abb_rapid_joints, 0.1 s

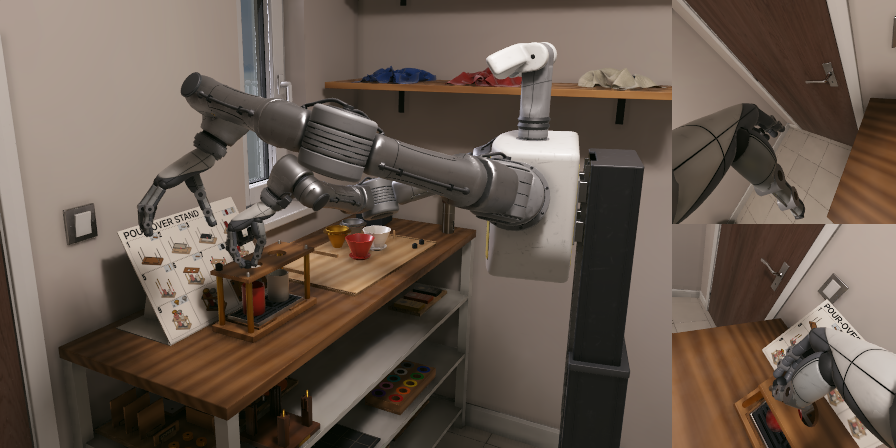R joints 69 11 -56 90 34 -89 60, 676 143 1065, 0 0 -100, 95 30 0, 10, tips 16 36 134, 26 61 135, 7 63 136, -12 46 60. L joints 97 78 -81 86 -107 87 -107, 676 410 1229, 0 0 -100, -71 -71 1, 104, tips 9 10 133, 25 -112 135, 7 -113 135, -11 -113 131. Torso joints 783. Base. Camera -7 1433 1564, 32 -91 -27, -94 -33 -1
T_ROB_R: MoveAbsJ [69.4,10.8,-55.6,89.5,33.9,-89.3,60.3], vmax, fine, tool0;
T_ROB_R: g_MoveTo 9.9;
T_ROB_R: Set_thumb [16.1,35.9,134.1];
T_ROB_R: Set_index [26.0,61.4,135.3];
T_ROB_R: Set_middle [6.7,62.6,135.7];
T_ROB_R: Set_ring [-11.6,46.4,60.2];
T_ROB_L: MoveAbsJ [97.3,77.5,-80.5,85.9,-107.3,87.0,-107.2], vmax, fine, tool0;
T_ROB_L: g_MoveTo 103.7;
T_ROB_L: Set_thumb [8.8,9.9,133.1];
T_ROB_L: Set_index [24.9,-112.5,134.8];
T_ROB_L: Set_middle [6.5,-112.6,135.3];
T_ROB_L: Set_ring [-11.4,-113.1,131.3];
Set_torso [782.9];
Set_base [0.0,0.0,0.0];

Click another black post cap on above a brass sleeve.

T_ROB_R: MoveAbsJ [68.4,10.6,-56.3,89.3,33.0,-88.4,60.5], vmax, fine, tool0;
T_ROB_R: g_MoveTo 0.0;
T_ROB_R: Set_thumb [14.2,45.5,131.3];
T_ROB_R: Set_index [24.8,56.5,133.4];
T_ROB_R: Set_middle [6.5,57.6,133.6];
Set_base [0.0,-0.1,0.0];
